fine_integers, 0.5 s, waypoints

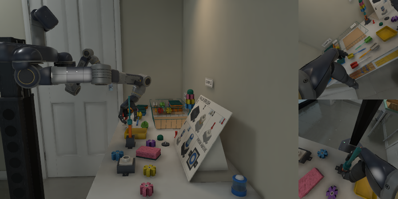R 494 -46 900, 17 -39 -91, -98 7 -21, 40, tips 15 19 124, 24 74 125, 6 74 125, -10 40 66, -21 39 60. L 292 407 1070, 0 0 -100, -100 0 0, 96, tips 15 12 123, 21 -106 124, 4 -106 125, -13 -107 122, -28 -104 102. Base. Camera 572 -1153 1204, 3 98 -17, 100 -3 -2
49384,-4576,89979,19607,-21868,6196,3965,1506,1933,12434,2405,7374,12504,607,7422,12534,-973,3985,6589,-2143,3922,5987,29193,40745,106994,22194,-22187,24,9600,1502,1195,12310,2112,-10563,12425,395,-10617,12530,-1257,-10692,12153,-2813,-10437,10222,0,0,0

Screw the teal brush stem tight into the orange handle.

49211,-4759,89984,28920,-11709,7000,3980,1518,1934,12435,2403,7376,12502,606,7416,12536,-974,3983,6522,-2126,3923,6000,29163,40686,107026,22205,-22200,23,9600,1501,1195,12310,2112,-10562,12425,395,-10616,12531,-1257,-10692,12153,-2814,-10436,10223,0,-17,0
